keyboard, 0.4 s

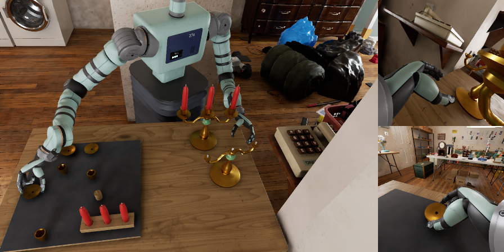R -476 766 421, 9 75 -65, -99 0 -14, 31, tips 13 9 105, 13 69 106, 5 36 60. L 268 723 669, -40 30 -87, -91 0 41, 52, tips 13 -7 105, 18 -72 105, 4 -72 105. Base. Camera 790, 5 71 71, 100 -7 0

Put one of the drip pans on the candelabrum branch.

R> z8 thumb 0 -6 0 index -1 6 1 middle 0 0 2
